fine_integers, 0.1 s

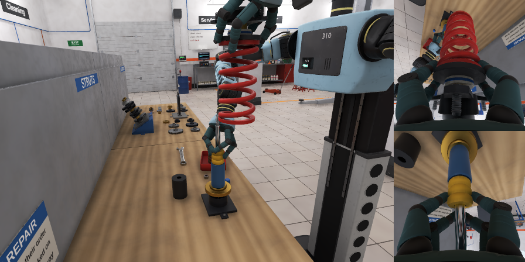R 496 46 968, 39 48 -79, -77 64 1, 33, tips 18 -23 130, 19 26 131, -19 5 125, -19 -5 125. L 498 218 1292, 25 -47 -85, 88 48 0, 66, tips 20 38 130, 19 -44 131, -19 -43 131, -19 43 131. Base. Camera 696 688 1264, -20 -93 -31, -97 22 -3
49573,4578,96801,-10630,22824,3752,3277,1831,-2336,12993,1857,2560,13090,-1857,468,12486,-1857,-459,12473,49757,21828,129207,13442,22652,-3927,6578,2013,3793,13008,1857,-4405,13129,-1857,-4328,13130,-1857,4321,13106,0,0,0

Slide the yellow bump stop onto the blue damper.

49610,4554,95889,-10622,22833,3708,1781,1862,1453,10902,1857,-2845,9114,-1857,-2631,9927,-1857,2627,9916,49797,21897,129651,13444,22657,-3928,5094,1886,142,11859,1857,1715,10430,-1857,1621,10524,-1857,-1640,10518,4,2,3
